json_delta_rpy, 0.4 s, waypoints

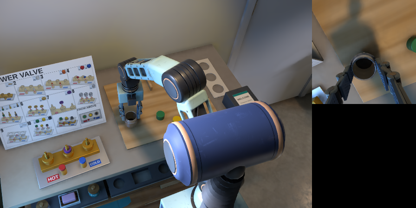R 500 127 72, 0 0 -100, -20 -98 0, 51. Base. Camera -262 390 1193, 55 -27 -79, -39 -92 5

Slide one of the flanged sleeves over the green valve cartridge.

{"arm": {"position": {"x": -1.2, "y": 8.0, "z": 67.2}, "rotation": {"roll": 0.0, "pitch": -0.1, "yaw": 0.0}, "grip": 0.33}, "base": {"forward": -0.1, "left": -0.1, "turn_left": 0.0}}
